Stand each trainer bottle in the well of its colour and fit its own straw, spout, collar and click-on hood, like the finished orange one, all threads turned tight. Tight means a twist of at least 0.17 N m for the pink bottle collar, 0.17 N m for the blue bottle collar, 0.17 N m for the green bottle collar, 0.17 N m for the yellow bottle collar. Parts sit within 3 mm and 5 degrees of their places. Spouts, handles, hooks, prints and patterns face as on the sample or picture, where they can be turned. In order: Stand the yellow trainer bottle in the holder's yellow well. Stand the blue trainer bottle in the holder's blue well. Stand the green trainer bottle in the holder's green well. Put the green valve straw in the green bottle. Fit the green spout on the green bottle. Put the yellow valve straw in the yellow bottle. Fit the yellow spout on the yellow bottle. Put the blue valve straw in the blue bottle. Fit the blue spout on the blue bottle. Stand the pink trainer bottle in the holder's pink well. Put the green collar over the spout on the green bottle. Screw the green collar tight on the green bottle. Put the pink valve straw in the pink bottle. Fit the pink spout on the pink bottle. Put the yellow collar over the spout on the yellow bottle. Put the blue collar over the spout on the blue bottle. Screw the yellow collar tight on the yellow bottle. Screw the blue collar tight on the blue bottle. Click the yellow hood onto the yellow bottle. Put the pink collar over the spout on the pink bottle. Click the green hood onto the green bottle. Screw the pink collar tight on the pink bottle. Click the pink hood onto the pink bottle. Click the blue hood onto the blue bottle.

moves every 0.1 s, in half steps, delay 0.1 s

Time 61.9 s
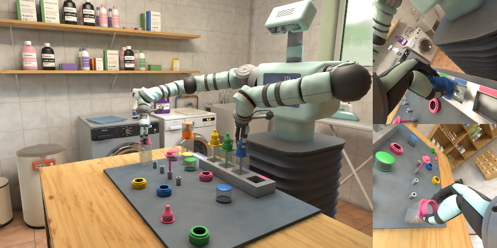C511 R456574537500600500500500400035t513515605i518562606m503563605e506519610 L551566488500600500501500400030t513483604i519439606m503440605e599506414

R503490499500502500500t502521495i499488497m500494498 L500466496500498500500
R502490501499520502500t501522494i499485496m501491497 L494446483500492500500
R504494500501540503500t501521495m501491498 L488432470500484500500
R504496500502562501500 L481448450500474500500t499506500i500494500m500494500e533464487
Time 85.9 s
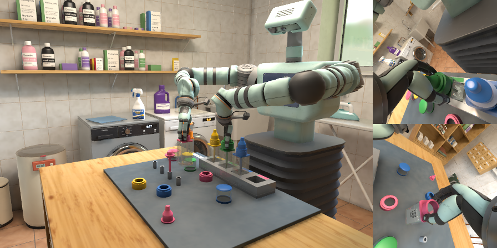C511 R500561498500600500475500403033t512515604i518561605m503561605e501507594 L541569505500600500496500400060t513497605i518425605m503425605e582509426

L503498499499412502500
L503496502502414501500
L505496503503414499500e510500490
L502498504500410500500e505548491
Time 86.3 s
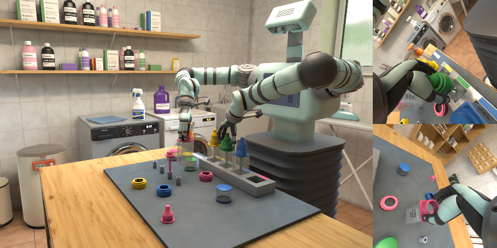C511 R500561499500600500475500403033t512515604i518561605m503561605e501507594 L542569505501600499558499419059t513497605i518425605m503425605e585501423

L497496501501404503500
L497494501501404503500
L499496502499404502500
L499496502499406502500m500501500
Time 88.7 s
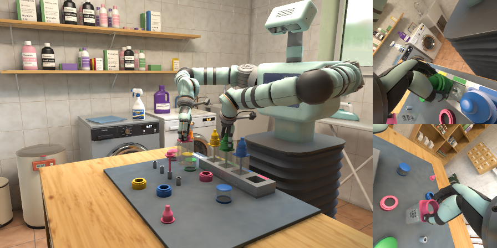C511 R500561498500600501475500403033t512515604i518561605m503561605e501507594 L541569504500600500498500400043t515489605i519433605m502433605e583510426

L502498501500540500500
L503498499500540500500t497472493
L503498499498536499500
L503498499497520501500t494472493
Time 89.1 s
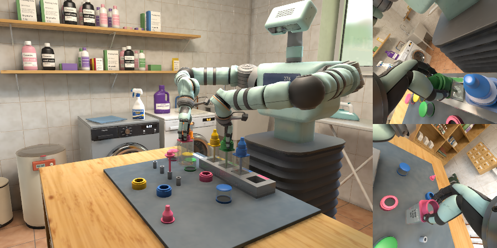C511 R500561498500600500475500403033t512515604i518561605m503561605e501507594 L541569504500600501469501405043t518489605i518433605m502433605e579513430

L503498499499506502500
hold
L503498499500502500500t492472493m502511497
hold
Lt494482497i499512499m502507499
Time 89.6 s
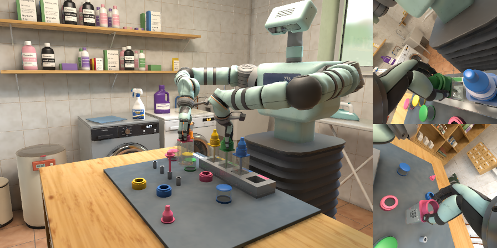C511 R500561498500600500475500403033t512515604i518561605m503561605e501507594 L541569504500600501467501405043t517489605i518433605m502433605e579513430

Lt499496500i500503500m500502500
Lt501501500i500499500m499500500
Lt501501500i500499500m499499500
R503492499m501494499 L503494499t500501500i500498500m500498500
R503480499 L503482499t500502500i500498500m500497500
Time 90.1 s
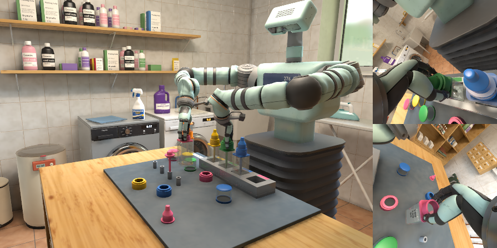C511 R500561498500600500475500403033t512515604i518561605m503561605e501506594 L541569505500600501467501406047t518491605i518431605m502432606e579513430

R503462499 L503464499t498507500i500494500m501493500
R503434499 L505438496500498500500t497507500i500493500m501493500
R503410502 L506422485500494500500t496504500i500495500m501495500e511446485
R504398500 L514420464500486500500i500499500
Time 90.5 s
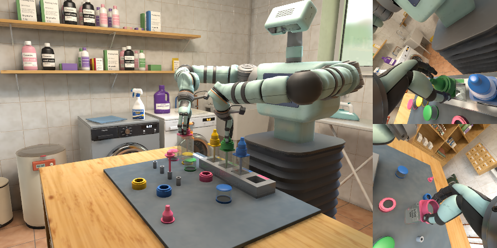C511 R500550498500600500475500403033t512515604i518561605m503561605e501499595 L541559504500600500468500405060t516497605i518425606m502425606e580505428

R508394498 L519430439500476500500m501500500
R522398490 L523448421501470498500t499499500
R536402482 L526462411501466498500
R545408478 L528474408498466499500
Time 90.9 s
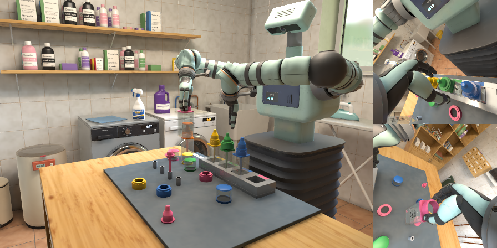C511 R503528497500600500475500403033t512515604i518561605m503561605e503487592 L545546489500600501487501401060t514497605i518424606m503424606e596497416

R556412475 L527484409498466499500t499500500e589480459
R568422470 L524490410500464500500e587482465
R577436466 L524492410500464500500
R586458464 L526496411498466499500
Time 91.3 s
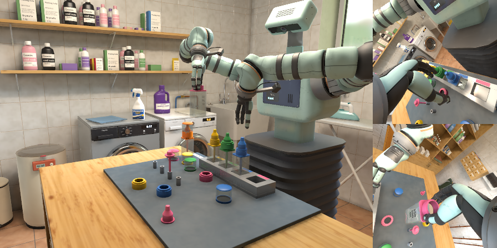C511 R516510491500600501475500403033t512515604i518561605m503561605e506475583 L550543468499600501515501401060t513497605i518425606m503424606e617493408

R590478460 L525500413498466499500
R591502458 L523502412500466500500
R589524462498498499500 L523502412500466500500
R585544466 L524504419498468499500
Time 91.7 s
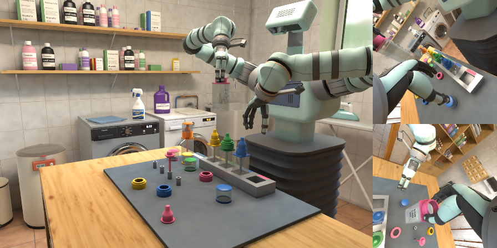C511 R536508481499600501475501403033t512515604i518561605m503561605e510468569 L556543448499600501541501409060t513497605i518425606m503424606e634492406

R576560468 L518502432498472499500
R564570473 L513500454498480499500
R556578479 L508500474498488499500
R547586483
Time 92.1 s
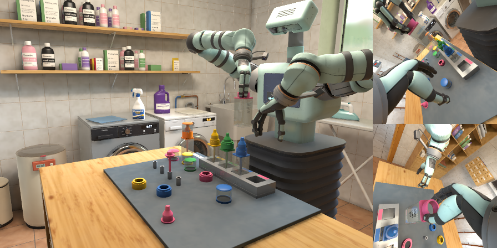C511 R552523474500600501476500403033t512515604i518561605m503561605e513471554 L559544434500600500557501418060t513497605i518425606m503424606e642491407

R540592486 L500496500
R532594489
R523594492
R516590496
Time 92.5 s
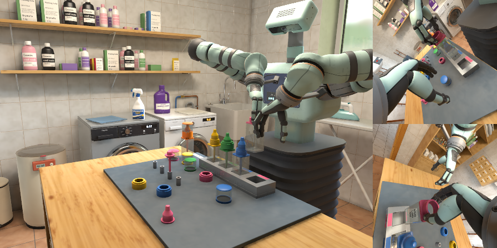C511 R560544470500600501476500403033t512515604i518561605m503561606e514483543 L559544433500600500558500419060t513497605i518425606m503424606e643491407

R512578500
R505558503
R502534504
R500514504
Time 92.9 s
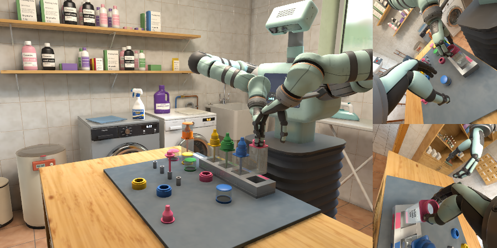C511 R562560469500600500476500403033t512515604i518561605m503561606e514493539 L559544433500600500558500419060t513497605i518425606m503424606e643491407

hold
hold
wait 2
L500498504
R500496504
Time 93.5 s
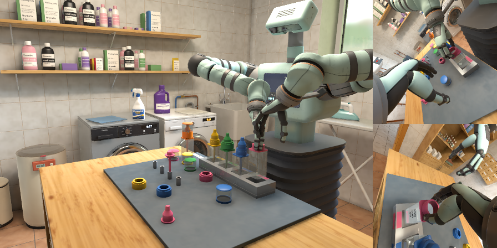C511 R562561469500600500476500403033t512515604i518561605m503561606e514494539 L559544433500600500558500419060t513497605i518425606m503424606e642491407

L500496504
hold
hold
R501506505
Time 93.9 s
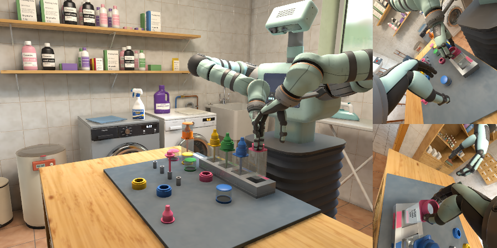C511 R562561469500600500476500403033t512515604i518561605m503561606e514494539 L559544433500600500558500419060t513497605i518425606m503424606e642491407

R500516507
R500522507
R501524505
R501524503
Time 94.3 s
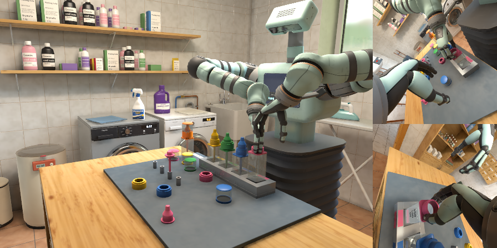C511 R562566470500600500476500403033t512515604i518561605m503561606e513498539 L559544433500600500558500419060t513497605i518425606m503424606e642491407

R501522503
R501518503
R501514503t502515497i499490497m500495498
R501506503t501505499i500496499m500498499
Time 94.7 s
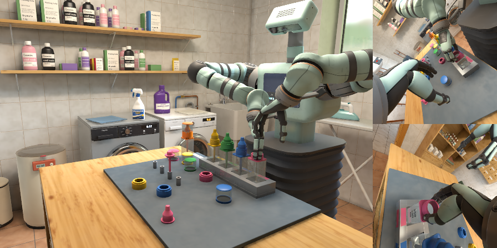C511 R562571470500600500476500403033t512515604i518561605m503561606e513502539 L559544433500600500558500419060t513497605i518425606m503424606e642491407

Rt500499500i500501500m500501500
Ri500501500m500502500
R501494503t500499500i500502500m500502500
R501484503t500498500i500502500m500503500
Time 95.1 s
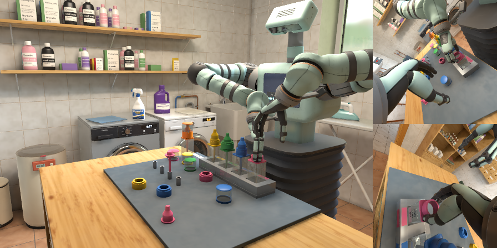C511 R562571470500600500476500403037t512513604i518563605m503563605e513502539 L559544433500600500558500419060t513497605i518425606m503424606e642491407

R501466503t500495500i500505500m500506500
R493440505500498500500t500493500i500507500m500508500
R481422510500494500500t500504500i500498500m501497500
R457424519500488500500i500496500m501496500
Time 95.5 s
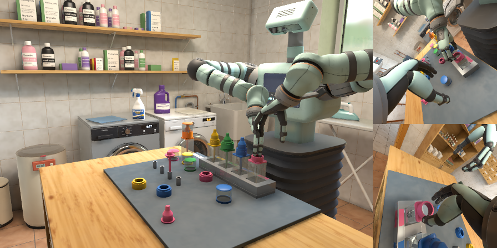C511 R560562470500600500477500403048t512508604i518568605m503569605e512493542 L559544433500600500558500419060t513497605i518425606m503424606e642491407

R433436528500480500500t501514499i499491499m500494499
R414460533500474500500t500503500i500498500m500498500
R404484534500472500500t500505500i500497500m500497500
R403502536500472500500t500498500i500501500m500499500
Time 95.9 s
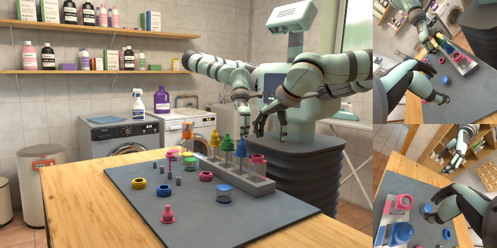C511 R544551476500600500493500400032t513518604i518562605m503563605e504490562 L559544433500600500558500419060t513497605i518425606m503424606e642491407

R406512535500472500500i500501500
R407518534500472500500t500498500
R407522534500472500500
R406526535501472503500
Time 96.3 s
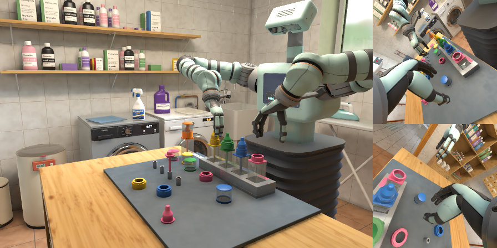C511 R522554483501600500514500401033t513517604i518562605m503562605e501496578 L559544433500600500558500419060t513497605i518425606m503424606e642491407

R407530536501470503500
R408534535499470502500
R411534534499472502500
R416532533502474501500
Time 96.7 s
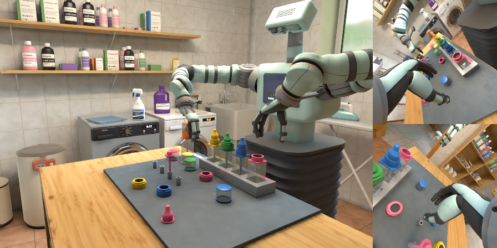C511 R501562491501600500535499407033t513516604i518563605m503562605e500508583 L559544433500600500558500419060t513497605i518425606m503424606e642491407

R426528529502476501500
R445520519499482502500
R467510513499490502500
R486502508501496503500
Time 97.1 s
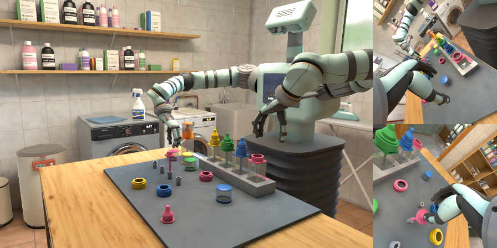C511 R486568496501600500550499413033t513516604i518563605m503562605e500514581 L559544433500600500558500419060t513497605i518425606m503424606e642491407

R498498503
hold
hold
hold
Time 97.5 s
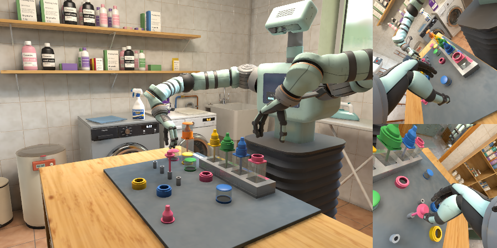C511 R485568496500600500551500414033t513516604i518563605m503562605e500514581 L559544433500600500558500419060t513497605i518425606m503424606e643491407

hold
R502498501
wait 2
R502512501 L492496502500494500500t500499500i500502500m500503500
R502528501t500502500i500498500m500498500 L478496499500488500500t500496500i500504500m500505500
R499528502t500508500i500493500m500492500 L458502497500480500500e464500498
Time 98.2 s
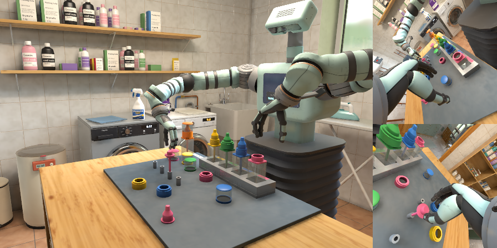C511 R485570496500600500551500414033t513516604i518563605m503562605e501516580 L558544433500600500561500420058t513497605i518425606m504426606e641492406

R501522503t500512500i500489500m500489500 L440508495500472500500i500504500m500505500
R501512503i500489500m500490500 L429516491499466502500t500497500i500504500m500504500
Rt500503500i500498500m500499500 L425524489499462502500t500497500i500504500
Rt501508497i499496498m500499499 L426530492499462502500t500496500
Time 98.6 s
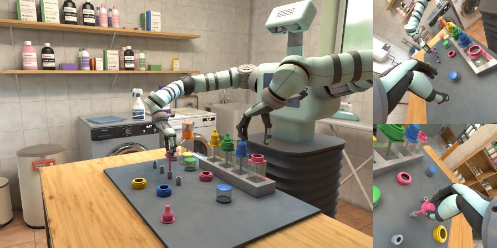C511 R485575496500600500550500414016t513524605i518554606m503553605e501518580 L544548431501600500577500436049t513493605i518430606m504431606e630493406

R503496502t502515495i499493497m500498498 L426536492499462502500t500501500i500501500
R502486501m500496498 L423540490499462502500t500496499i500504499m500502499
R501468503t501514495i500490497m500494498 L423544490499462502500t500499500i500501500m500500499e427514513
R506446501 L424546491498462503500t500495500i500503500m500502500e427512518
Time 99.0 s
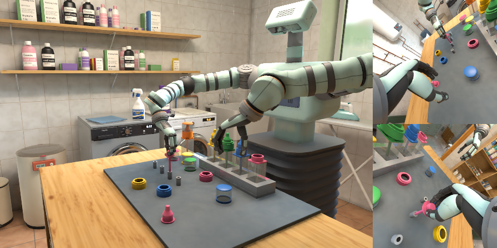C511 R485573496500600500550500414015t513526604i517555605m503554605e501516580 L527557428501600501592499461044t513490604i518434605m504433605e615497408

R514428499498498499500t501513496 L424546491498462503500t500499500i500498500m500499500e424516523
R538422490498496499500 L426550492499462502500
R564426481500494500500 L426552492499462502500t500501500
R580436474500492500500e500456488 L425552489499462502500
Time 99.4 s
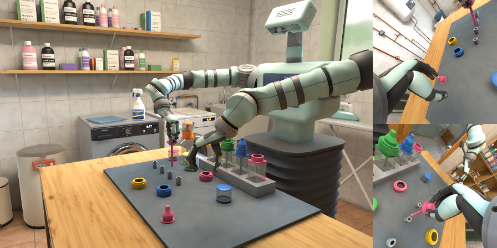C511 R491558494500600499552500415014t513526604i518554605m503553605e500507581 L509568426501600501599499489043t513488604i518433605m504433605e599501414

R589446470500492500500 L425552489496462502500
R593454471501490498500 L427552490496462502500
R596460470501490498500 L433546491499466502500
R599466469498490499500 L453532494499476502500
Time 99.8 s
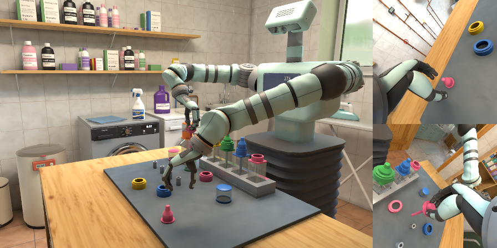C511 R510547487500600500558500418014t513526604i518554605m503553605e500499577 L493580424501600501599499517044t513489605i518432605m504432605e583510426

R599472469498490499500 L474518497496484502500
R601476469500490500500 L488506500
R602478467500490500500 L499500502499498502500
R602482467499490497500e516478440
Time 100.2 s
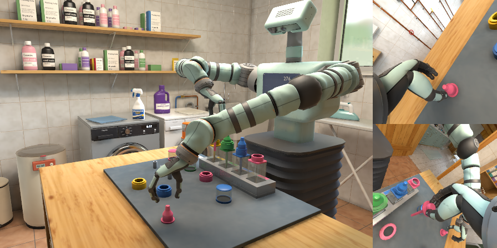C511 R532541480499600500564500423014t513526604i518554605m503553605e502494566 L487585423500600500596500526044t513489605i518432605m504432605e579513430

R600486468499490497500e519482439
R594494469500490500500e522488439 L502496501
R585498473500492500500
R564500481498494499500
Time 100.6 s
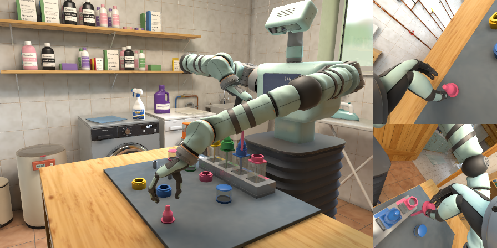C511 R554540473500600500570501428014t513526604i518554605m503553605e507490553 L487585422500600500596500526044t513489605i518432605m504432605e579514430

R540502491498496499500
R520500498
hold
hold
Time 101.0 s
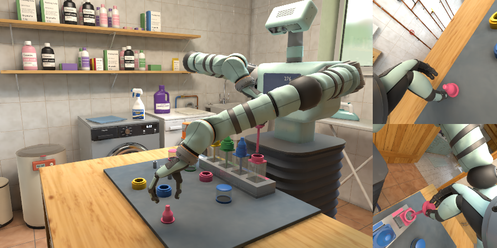C511 R561540470500600500571500430014t513526604i518554605m503553605e509490549 L487585422500600500596500526044t513489605i518432605m504432605e579514430

hold
hold
hold
hold
L505494503
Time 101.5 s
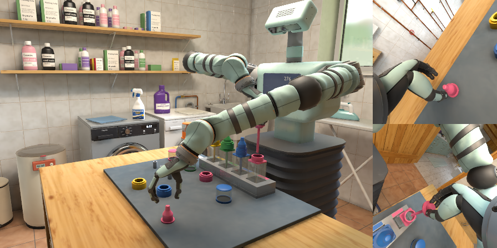C511 R561540470500600500571500430014t513526604i518554605m503553605e509490549 L487585422500600500596500526044t513489605i518432605m504432605e579514430

hold
L503496502
Rt500514496m501495498
hold
R501504503 L501502503
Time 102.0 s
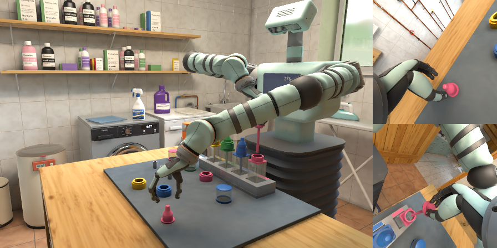C511 R561540470500600500571500430014t513526604i518554605m503553605e509490549 L487585422500600500596500526044t513489605i518432605m504432605e579513430

R502516504t501515495i499490497 L501512503
R502536504 L502526504
R503560502 L502540504
R503574502 L501542503
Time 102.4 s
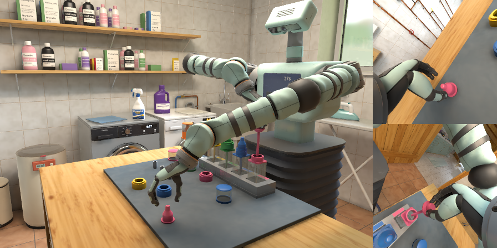C511 R561547470500600500571500430014t512526604i518553605m504553605e508496548 L487589422500600500596500526044t513489605i518432605m504432605e578518432

R501576503 L502536504
R501566503 L502524504t500494500i500506500m500505500
R502548504 L503514502t500489500i500511500m500511500
R502530504 L505508503t500488500i500512500m500512500
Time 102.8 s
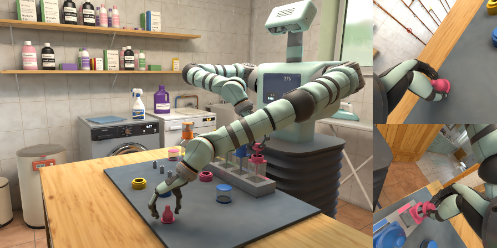C511 R561563470500600500571500430014t512526604i518553605m504553605e508505547 L487597422500600500596500526039t513486605i518435605m504435605e577524435

R501516503 Lt500489500i500512500m500512500
R502508501t501508498i500495499m500497499 Lt500496500i500504500m500503500
Rt499500500i500499500m500499500 Lt500494498i499502499m500500499
Rt500499500i500501500m500501500 Lt501486495i499505497m500501498
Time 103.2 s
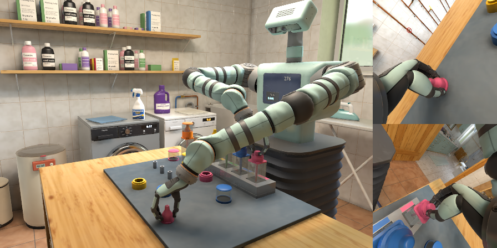C511 R561567470500600500571500430015t512526604i518554605m503554605e508507547 L487598423500600500596500526024t513481605i518444606m503443606e577524435

R501498503t500499500i500502500m500502500 Lt502482494i499509497m500503498
R501492503t500498500i500502500m500503500 L504488505t501485495
R501478503t500498500i500503500m500503500 L508476507500504500500t501487497i500511498m500506499
R486466504500506500500t500495500i500504500m500504500 L518464513500512500500t500490498i500509498e513466473
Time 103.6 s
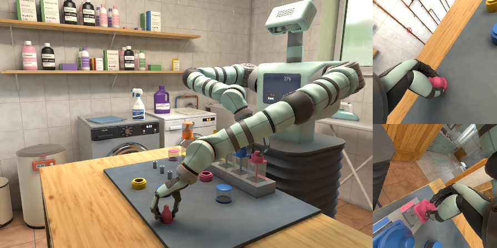C511 R561566470500600500571500430020t512523604i518556605m503556605e508506547 L487597423500600500597500526023t513477604i518442605m503442605e578522434

R462458506500516500500t500490500i500510500m500509500 L534452522500522500500
R438464508499524502500t501485500i500515500m500514500 L546446532501530498500t501487496i499509497
R419482508500530500500t501482500i500518500m500517500e483482541 L552446537501534498500t501484496i499510497
R408498507500534500500t501486500m500514500e484488544 L553450536500536500500t502482495i499510497m501506498
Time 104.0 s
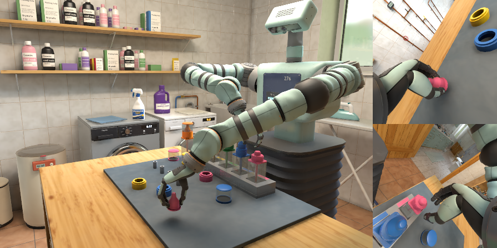C511 R551559471500600500561500420043t512512605i518568605m503567605e505500555 L494588427500600500600500508023t513479604i518444605m503443605e586511423

R404510507500536500500t500491500m500508500 L553454536500536500500
R405518508500534500500i499502500 L552456537501536498500
R407522509499534502500 L552458537501536498500t501483495
R407524509501536503500 L553460536501538498500
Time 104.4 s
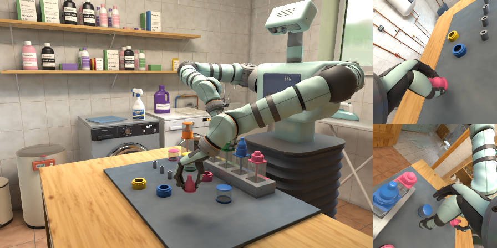C511 R529562472501600500537500407064t513501605i518578605m503578605e502501564 L506578435500600499598500481022t513478604i517443605m504443605e596505415

R409528510500536500500 L553462536501538498500
R409530510499534502500 L553464536503536499500
R408530507499534502500 L553466536503536499500
R408532507499534502500 L552468535501538498500
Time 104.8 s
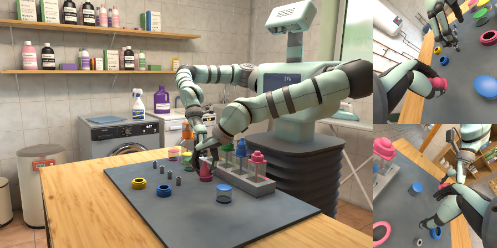C511 R508569474500600500511500401065t513500605i517578605m503578605e501505568 L517571442500600500589500455022t513478604i517444605m504443605e605503411

R410534508501534503500e501516494 L552470535501538498500e524492491
R413534507502534501500e503518488 L553472536501536498500
R411534506499534502500e504526481 L553474536500536500500
R411536506499534502500 L552476535500536500500
